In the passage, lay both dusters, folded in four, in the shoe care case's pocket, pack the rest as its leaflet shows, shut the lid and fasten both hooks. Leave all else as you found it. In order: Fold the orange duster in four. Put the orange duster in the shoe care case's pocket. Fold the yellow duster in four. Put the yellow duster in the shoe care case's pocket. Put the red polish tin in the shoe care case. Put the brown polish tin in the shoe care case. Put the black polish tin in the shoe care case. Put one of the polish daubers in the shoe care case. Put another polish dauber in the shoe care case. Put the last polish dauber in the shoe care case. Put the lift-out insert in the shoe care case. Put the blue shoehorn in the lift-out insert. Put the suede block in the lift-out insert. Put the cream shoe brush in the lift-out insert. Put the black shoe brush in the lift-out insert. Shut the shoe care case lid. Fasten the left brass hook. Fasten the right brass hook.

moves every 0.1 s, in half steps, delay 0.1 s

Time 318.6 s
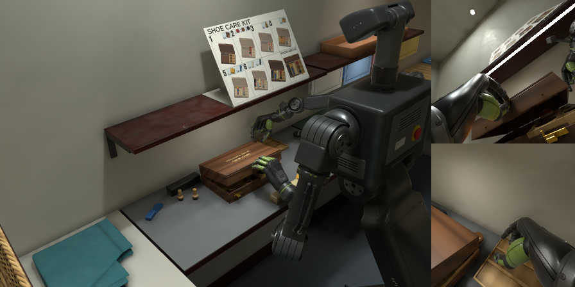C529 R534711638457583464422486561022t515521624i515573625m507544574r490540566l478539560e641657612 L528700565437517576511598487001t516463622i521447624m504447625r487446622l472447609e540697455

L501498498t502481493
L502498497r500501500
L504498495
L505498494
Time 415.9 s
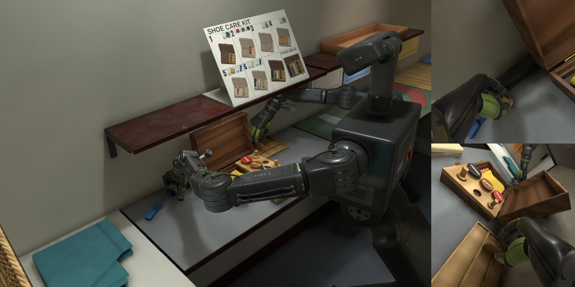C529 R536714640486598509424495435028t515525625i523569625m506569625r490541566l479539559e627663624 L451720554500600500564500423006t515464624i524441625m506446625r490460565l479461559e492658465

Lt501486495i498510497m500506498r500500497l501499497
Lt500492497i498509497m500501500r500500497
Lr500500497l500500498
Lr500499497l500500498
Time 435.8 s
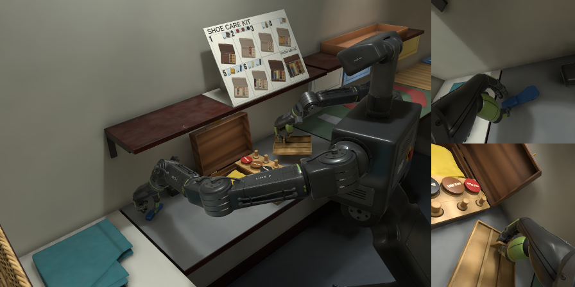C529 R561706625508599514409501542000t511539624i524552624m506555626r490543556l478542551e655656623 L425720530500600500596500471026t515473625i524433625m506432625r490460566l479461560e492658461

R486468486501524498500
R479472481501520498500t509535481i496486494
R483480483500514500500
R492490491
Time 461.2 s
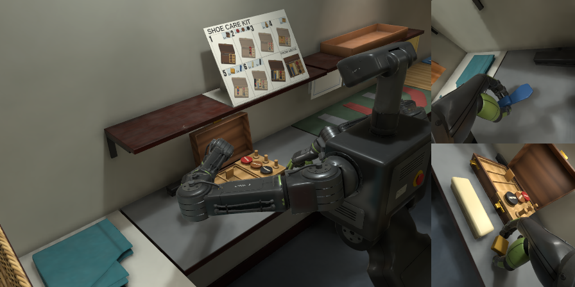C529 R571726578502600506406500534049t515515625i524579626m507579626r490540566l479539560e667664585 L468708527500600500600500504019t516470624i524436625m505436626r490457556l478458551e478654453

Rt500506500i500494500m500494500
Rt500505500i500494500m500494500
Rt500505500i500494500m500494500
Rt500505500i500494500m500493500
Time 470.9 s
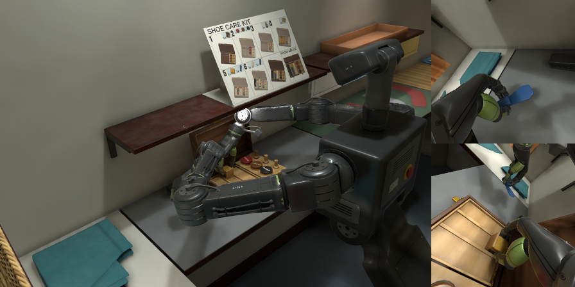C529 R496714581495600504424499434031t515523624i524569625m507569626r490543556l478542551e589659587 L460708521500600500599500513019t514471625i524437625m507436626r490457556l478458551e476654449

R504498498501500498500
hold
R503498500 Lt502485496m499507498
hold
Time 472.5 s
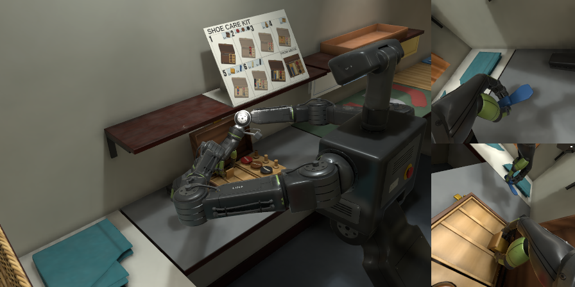C529 R497716581496600505425500434031t515523624i524569625m507569626r490543556l478542551e589659587 L460708521500600500599500513019t515471625i524437625m506436626r490457556l478458551e476654449

R501498498
R501500498
hold
R503500500
hold
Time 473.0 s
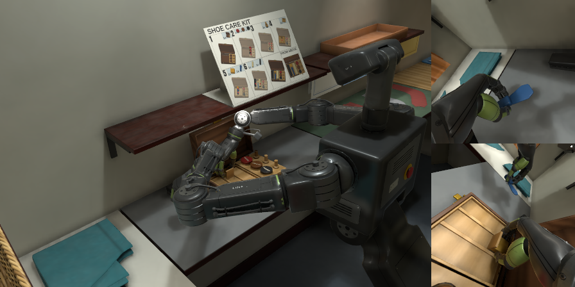C529 R496717581496600505425500434031t515523624i524569625m507569626r490543556l478542551e588660586 L460708521500600500599500513019t515471625i524437625m506436626r490457556l478458551e476654449

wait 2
Rt500505500i500497500m500498500
Rt499500500i500499500m500499500
Rt500498500i500502500m500502500
Rt500496500i500504500m500504500
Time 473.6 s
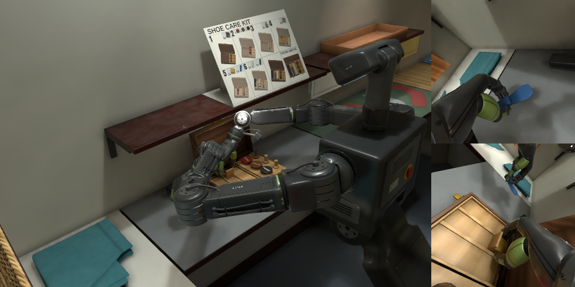C529 R496717581496600505425500434032t515522624i524569626m507569626r490543556l478542551e588660586 L460708521500600500599500513019t515471625i524437625m506436626r490457556l478458551e476654449

Rt501491500i500512500m500512500r500499502l500499501
Ri500510500r500497503l501497503
Rt500496500i500506499m500506499r500499505l500499504
Ri500501500r500499504l500499503 Lt503484495i499506498m500507497
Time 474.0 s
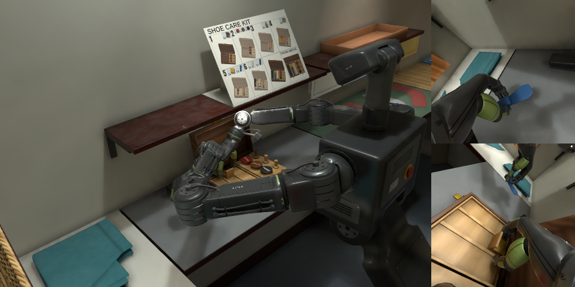C529 R496717581496600505425500434050t515514624i524579626m507580626r490542558l478541552e588660586 L460708521500600500599500513019t515471625i524437625m506436626r490457556l478458551e476654449

Rl500501504
Rr500500502l501499504
Rr500500502l501499504 Lt501485496
Rr500500502
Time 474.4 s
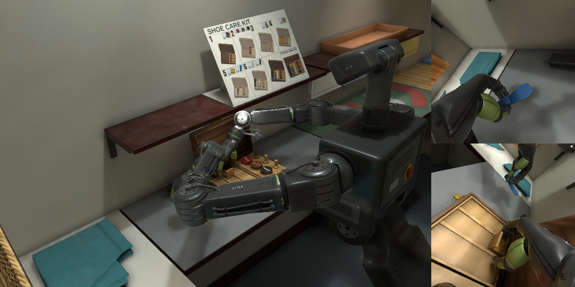C529 R496717581496600505425500434052t515513624i524580626m507581625r490541562l478540557e588660586 L460708521500600500599500513019t516470625i524436625m506436626r490457556l478458551e476654449

Rr500500502
R504496498r500500502
R504494498r500500502
R504494501
hold
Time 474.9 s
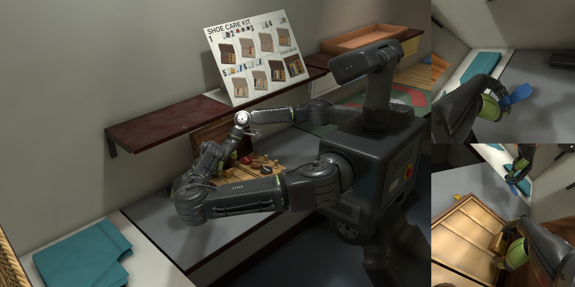C529 R497716580496600505424500434052t515513624i524580626m507581625r490541565l479539560e588660586 L460708521500600500599500513019t516470625i524436625m506436626r490457556l478458551e476654449

R503496500
hold
Lt499485496
hold
R504496498499500502500t500499500i500501500m500501500
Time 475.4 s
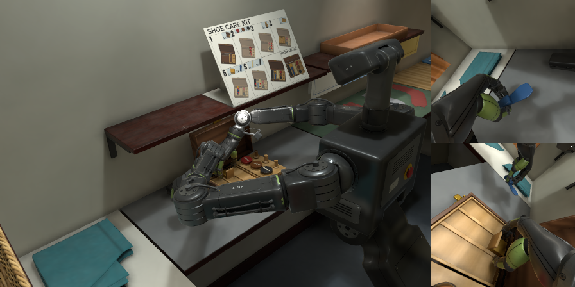C529 R497716581496600505424500434052t515513624i524580626m507581625r490541566l479539560e589660586 L460708521500600500599500513019t516470625i524436625m506436626r490457556l478458551e476654449

R504492498498500503500
R509490495496500505500
R519486489495502506500
R527484483494502508500e535500523
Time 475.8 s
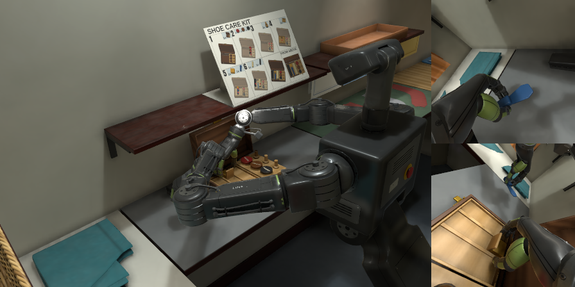C529 R497715580494600503425498434053t515513624i524581626m507581625r490541566l479539560e590660587 L460708521500600500599500513019t515470625i524436625m506436626r490457556l478458551e476654449

R534484473493502509500e546500526
R539484467493508509500
R541486468495514506500
R542488472496522505500
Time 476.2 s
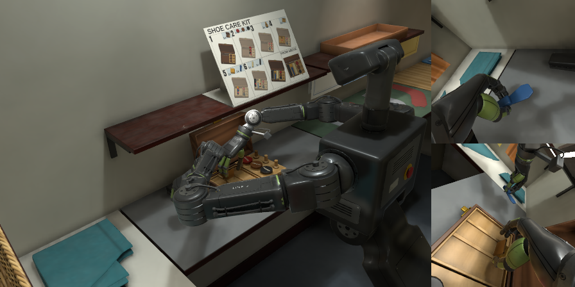C529 R503712575487599499423490437054t515513624i524581626m507581625r490541566l479539560e601660593 L460708521500600500599500513019t515470625i524436625m506436626r490457556l478458551e476654449

R543486475496530505500
R544486477496534505500
R544486477498534503500
R543488475496534502500e537484512
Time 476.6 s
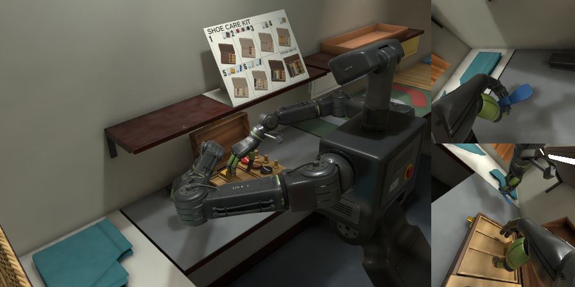C529 R512709569483599501412485455054t515513624i524581626m507581625r490541566l479539560e613657598 L460708521500600500599500513019t515470625i524436625m506436626r490457556l478458551e476654449

R540488478497534500500
R539492483497536498500
R538498484498536496500
R537500486499536494500
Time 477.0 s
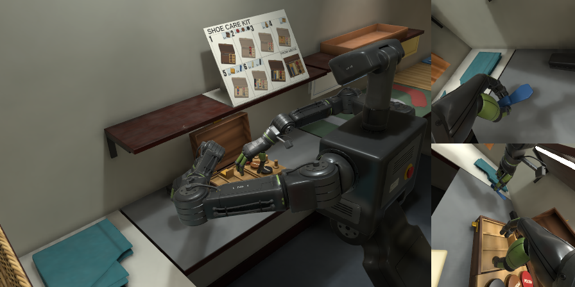C529 R520707565483599503403484480054t515513624i524581626m507581625r490541566l479539560e621656600 L461708521500600500599500513019t515470625i524436625m506436626r490457556l478458551e476654449

R538500487498536493500
R538502487498536493500
R538502487499534492500
R537502486499534492500e487504497
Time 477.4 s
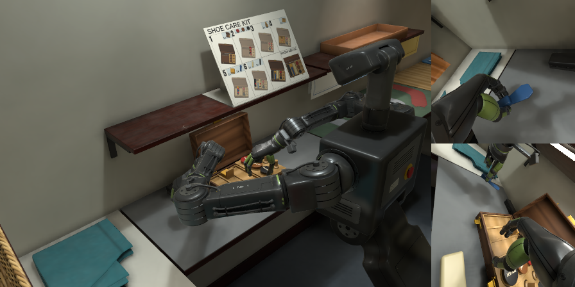C529 R529707562489599506401488508054t515513624i524581626m507581625r490541566l479539560e623660600 L461708521500600500599500513019t515470625i524436625m506436626r490457556l478458551e476654449

R536502487499534492500
R537502489499536492500
R537502489499536492500
R537502489501534493500
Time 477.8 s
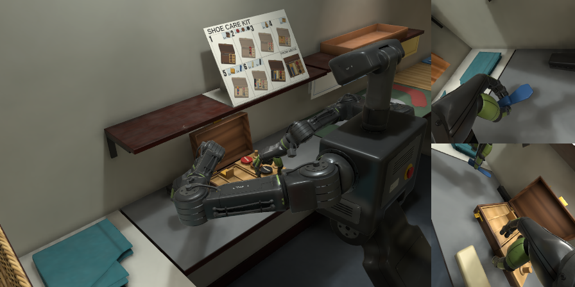C529 R537708560496600507406494534054t515513624i524581626m507581625r490541566l479539560e620662599 L460708521500600500599500513019t515470625i524436625m506436626r490457556l478458551e476654449

R537504489501534493500
R537508489499534494500
R537514489498532496500
R537518489500530497500e486518492
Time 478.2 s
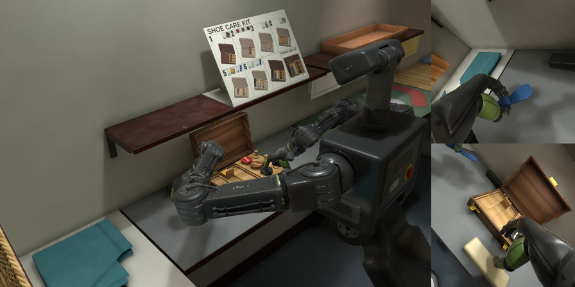C529 R545709557502600506418498558054t515513624i524581626m507581625r490541566l479539560e616665597 L460708521500600500599500513019t515470625i524436625m506436626r490457556l478458551e476654449

R534520489500530497500
R529518490501524498500 Lt502485496i499506499
R521512493501516498500
R512508494500510500500
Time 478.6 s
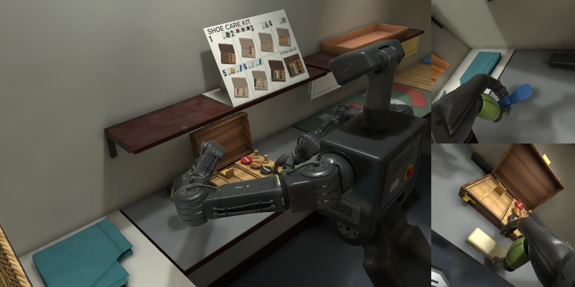C529 R552714555505600505433499574054t515513624i524581626m507581625r490541566l479539560e613670595 L461708521500600500599500513019t515470625i524436625m506436626r490457556l478458551e476654449

R506502499500504500500
hold
hold
R501498498
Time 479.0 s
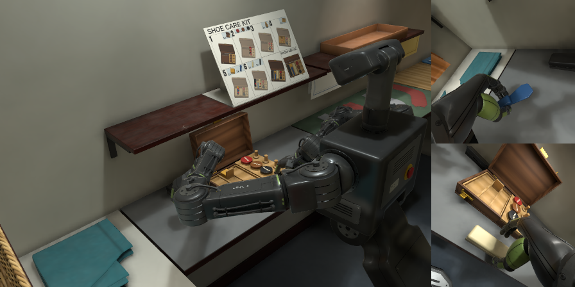C529 R553715554505600505436500577054t515513624i524581626m507581625r490541566l479539560e613672594 L460708521500600500599500513019t516470625i524436625m506436626r490457556l478458551e476654449

L507498503500498500500
L517498508500496500500
L532498518500490500500
L550496530500484500500t500485496
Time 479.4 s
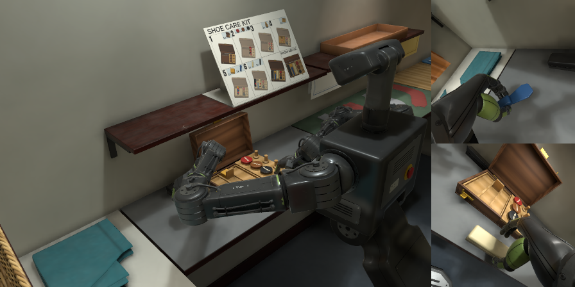C529 R553715554505600505436500577054t515513624i524581626m507581625r490541566l479539560e613672594 L462708522500600500599500514019t516470625i524436625m506436626r490457556l478458551e476655451

L561496539500480500500e511504573
L566498542500478500500e513486582
L569496542499476502500e516478582
L569496542499476502500e520474580
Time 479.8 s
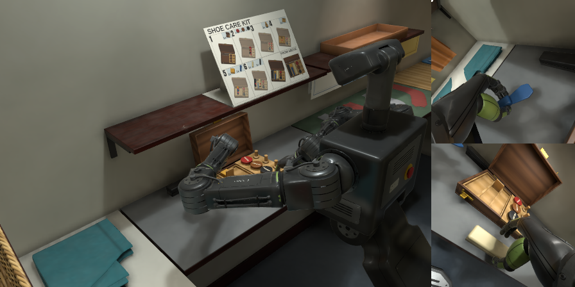C529 R553715554505600505436500577054t515513624i524581626m507581625r490541566l479539560e613672594 L474708530500600501596500528019t515470625i524436625m506436626r490457556l478458551e478655464

L564498541500478500500e526474580
L563498540500480500500e530472575
L560498537498482499500e534470573
L552498537500484500500e534472563
